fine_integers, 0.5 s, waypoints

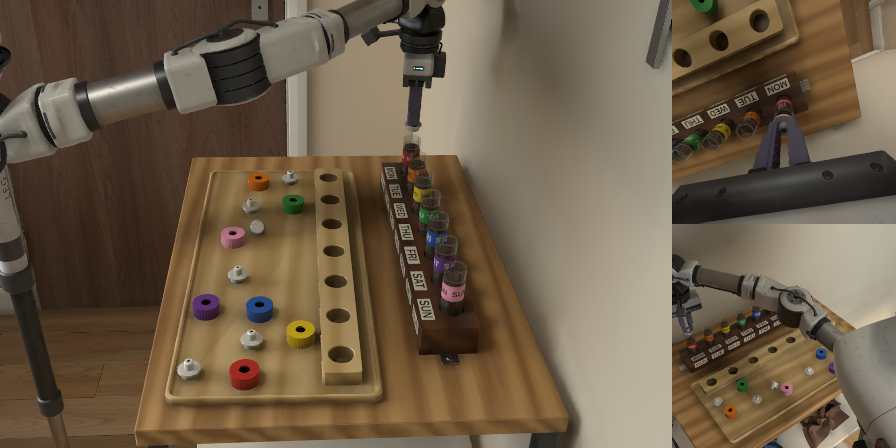R 775 428 156, -1 0 -100, -15 99 0, 11. Base. Camera 939 -804 696, -20 83 -53, 97 25 2
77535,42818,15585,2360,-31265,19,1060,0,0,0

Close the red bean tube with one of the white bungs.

77514,42792,14164,2118,-31370,-22,0,3,-2,1
